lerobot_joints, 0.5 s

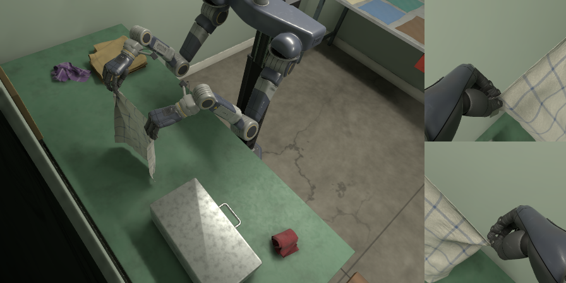R joints -1 48 -1 90 16 -78 -11, 655 -128 1138, 40 13 -91, 86 28 42, 0, tips 16 50 120, 23 55 125, 3 55 124, -13 52 122, -28 54 110. L joints 15 51 -23 91 25 -74 1, 654 131 1138, 40 -13 -91, -86 27 -42, 0, tips 14 -42 125, 22 -50 126, 4 -49 125, -13 -47 122, -28 -49 109. Torso joints 636. Base. Camera 986 754 2041, -43 -41 -80, -77 63 10
{"right_j1.pos": -0.6, "right_j2.pos": 48.4, "right_j3.pos": -0.8, "right_j4.pos": 90.1, "right_j5.pos": 15.7, "right_j6.pos": -77.9, "right_j7.pos": -11.1, "right_grip.pos": 0, "right_thumb_x.pos": 16.1, "right_thumb_y.pos": 50.4, "right_thumb_z.pos": 119.7, "right_index_x.pos": 22.8, "right_index_y.pos": 55.3, "right_index_z.pos": 124.5, "right_middle_x.pos": 3.2, "right_middle_y.pos": 55.1, "right_middle_z.pos": 123.9, "right_ring_x.pos": -12.6, "right_ring_y.pos": 51.6, "right_ring_z.pos": 121.8, "right_little_x.pos": -28.0, "right_little_y.pos": 53.7, "right_little_z.pos": 109.6, "left_j1.pos": 15.1, "left_j2.pos": 50.6, "left_j3.pos": -22.7, "left_j4.pos": 90.5, "left_j5.pos": 24.7, "left_j6.pos": -73.9, "left_j7.pos": 0.8, "left_grip.pos": 0, "left_thumb_x.pos": 14.2, "left_thumb_y.pos": -42.3, "left_thumb_z.pos": 124.5, "left_index_x.pos": 21.5, "left_index_y.pos": -50.1, "left_index_z.pos": 125.6, "left_middle_x.pos": 3.7, "left_middle_y.pos": -49.1, "left_middle_z.pos": 125.3, "left_ring_x.pos": -12.8, "left_ring_y.pos": -47.0, "left_ring_z.pos": 121.6, "left_little_x.pos": -28.0, "left_little_y.pos": -49.2, "left_little_z.pos": 109.5, "t1.pos": 636.3, "forward.pos": 0.0, "left.pos": 0.0, "turn_left.pos": 0.0}

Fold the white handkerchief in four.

{"right_j1.pos": -0.7, "right_j2.pos": 40.0, "right_j3.pos": -0.8, "right_j4.pos": 94.9, "right_j5.pos": 15.9, "right_j6.pos": -73.7, "right_j7.pos": -12.0, "right_grip.pos": 0, "right_thumb_x.pos": 18.5, "right_thumb_y.pos": 64.9, "right_thumb_z.pos": 112.3, "right_index_x.pos": 19.8, "right_index_y.pos": 42.4, "right_index_z.pos": 118.9, "right_middle_x.pos": 4.0, "right_middle_y.pos": 49.4, "right_middle_z.pos": 121.3, "right_ring_x.pos": -12.6, "right_ring_y.pos": 51.5, "right_ring_z.pos": 121.8, "right_little_x.pos": -28.0, "right_little_y.pos": 53.6, "right_little_z.pos": 109.6, "left_j1.pos": 16.6, "left_j2.pos": 42.4, "left_j3.pos": -24.1, "left_j4.pos": 95.3, "left_j5.pos": 22.2, "left_j6.pos": -70.3, "left_j7.pos": -0.4, "left_grip.pos": 0, "left_thumb_x.pos": 18.6, "left_thumb_y.pos": -72.8, "left_thumb_z.pos": 109.8, "left_index_x.pos": 19.1, "left_index_y.pos": -32.5, "left_index_z.pos": 117.9, "left_middle_x.pos": 4.8, "left_middle_y.pos": -40.2, "left_middle_z.pos": 120.8, "left_ring_x.pos": -12.8, "left_ring_y.pos": -47.5, "left_ring_z.pos": 121.6, "left_little_x.pos": -27.9, "left_little_y.pos": -49.2, "left_little_z.pos": 109.5, "t1.pos": 636.3, "forward.pos": 0.0, "left.pos": -0.2, "turn_left.pos": 0.0}
